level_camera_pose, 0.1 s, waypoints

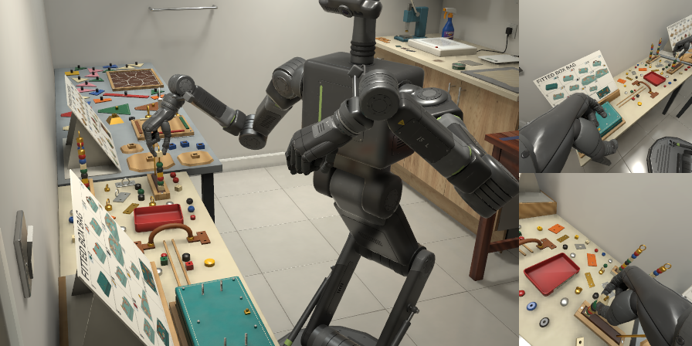R -309 669 1664, 8 99 -14, -87 1 -49, 4, tips 16 33 124, 16 61 125, 6 45 63, -10 43 56, -22 42 51. L 104 451 1041, 0 92 39, 100 -2 6, 29, tips 15 -16 124, 15 -78 125, 6 -44 74, -10 -41 66, -22 -39 59. Base. Camera 826, 0 41 91, 100 -1 0
R423667666508599486413501451004t500500500i500500500m500500500r500500500l500500500 L526613510500592539600498506029t500500500i500500500m500500500r500500500l500500500 B500500500

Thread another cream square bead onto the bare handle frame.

R423671666513596477413500451000t502513496i502486496 L526613510501592539600497505030 B500500501
